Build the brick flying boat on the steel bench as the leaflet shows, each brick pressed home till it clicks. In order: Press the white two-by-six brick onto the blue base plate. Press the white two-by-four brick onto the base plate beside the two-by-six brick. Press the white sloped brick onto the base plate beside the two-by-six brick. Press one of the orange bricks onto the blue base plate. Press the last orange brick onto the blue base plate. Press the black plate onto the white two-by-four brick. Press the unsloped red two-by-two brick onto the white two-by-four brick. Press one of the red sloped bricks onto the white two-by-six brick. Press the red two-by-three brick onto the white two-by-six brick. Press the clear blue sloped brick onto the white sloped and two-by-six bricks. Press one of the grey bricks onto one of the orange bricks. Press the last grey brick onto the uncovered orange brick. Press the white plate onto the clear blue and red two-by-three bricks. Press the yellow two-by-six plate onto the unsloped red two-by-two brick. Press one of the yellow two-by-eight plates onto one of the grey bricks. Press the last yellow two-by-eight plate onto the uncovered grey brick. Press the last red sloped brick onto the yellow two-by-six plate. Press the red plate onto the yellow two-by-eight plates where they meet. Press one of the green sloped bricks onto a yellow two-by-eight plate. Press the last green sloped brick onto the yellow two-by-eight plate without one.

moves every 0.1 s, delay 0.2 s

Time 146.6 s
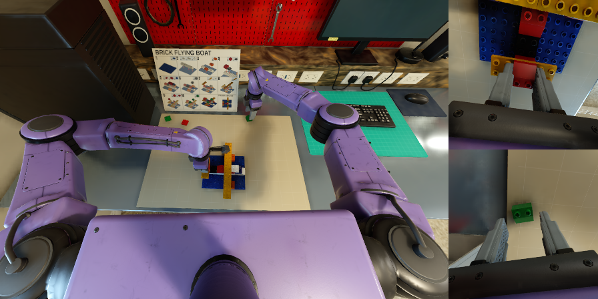C563 R534661384500600500525500403048e573586313 L479656308500600500496500400030e398581300 E499563

L500506500
L500501500
L500500500
L500500500500500500510
hold
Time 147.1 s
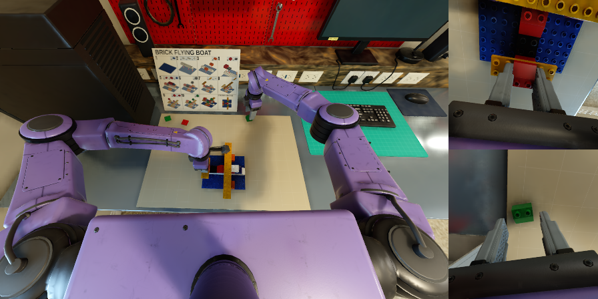C563 R534661384500600500525500403048e573586313 L479656308500600500496500400030e398581300 E499563

hold
L500499499
L500497500
L500488500
L499478502500499500500e497490499
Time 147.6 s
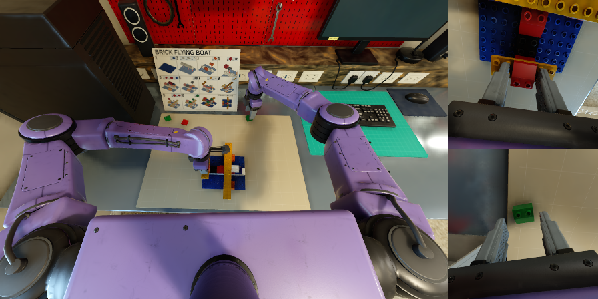C563 R534661384500600500525500403048e573585313 L479656308500600500496500400040e398581299 E499563

L496472508500494500500e493486497
L491472517499489500500e493484496
L483482535500480500500e489488493
L476493550500473500507e490492493
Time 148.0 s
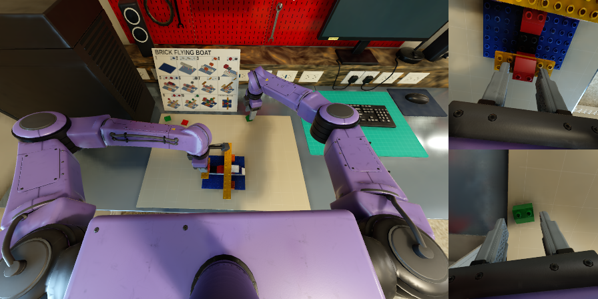C563 R534661384500600500525500403048e573586312 L479651308500600500498500400040e397578299 E499563

L471504561500467500500e492498494
L468512565500464500500e495503496
L467516567500464500500e499506499
L467518567500463500500e503507502
